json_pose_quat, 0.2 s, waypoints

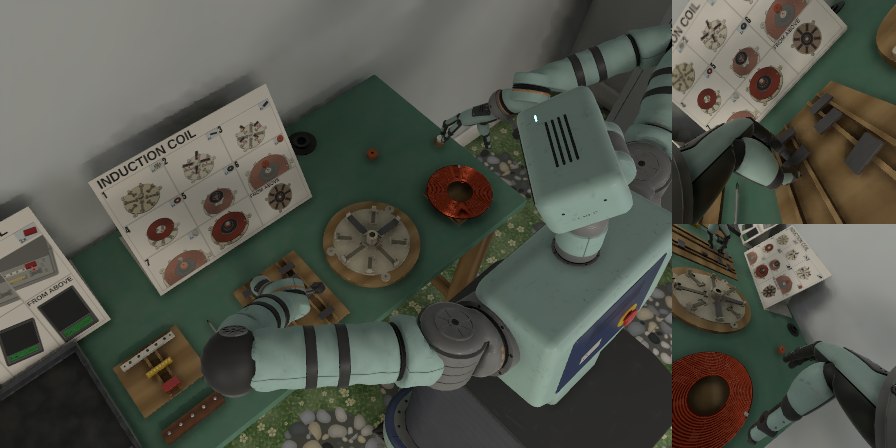R 434 -238 911, 0 0 -100, 82 57 0, 81, tips 13 -10 103, 20 89 104, 5 90 105. L 463 317 782, 0 0 -100, -100 -4 0, 4, tips 13 -27 104, 13 -51 105, 6 -37 60. Base. Camera -51 561 1960, 41 -35 -84, -65 -76 0
{"right": {"position": [0.434, -0.238, 0.911], "rotation": [0.001, -0.466, -0.885, 0.000], "gripper": 0.081, "thumb": [0.013, -0.010, 0.103], "index": [0.020, 0.089, 0.104], "middle": [0.005, 0.090, 0.105]}, "left": {"position": [0.463, 0.317, 0.782], "rotation": [0.001, -0.720, 0.694, -0.002], "gripper": 0.004, "thumb": [0.013, -0.027, 0.104], "index": [0.013, -0.051, 0.105], "middle": [0.006, -0.037, 0.060]}, "base": [0.000, 0.000, 0.000]}

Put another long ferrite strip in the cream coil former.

{"left": {"position": [0.463, 0.317, 0.788], "rotation": [0.001, -0.718, 0.696, -0.002], "gripper": 0.000, "thumb": [0.013, -0.030, 0.104], "index": [0.014, -0.047, 0.104], "middle": [0.005, -0.036, 0.059]}}
